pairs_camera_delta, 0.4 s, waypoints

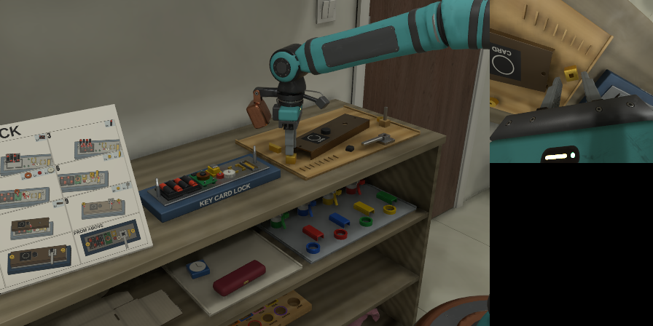R 121 -43 1318, 4 90 44, -22 43 -87, 38. Base. Camera 592, -4 -90 -43

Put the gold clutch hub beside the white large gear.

position x=+1 y=+18 z=+7 | base forward=+0 left=+0 turn_left=+0.0
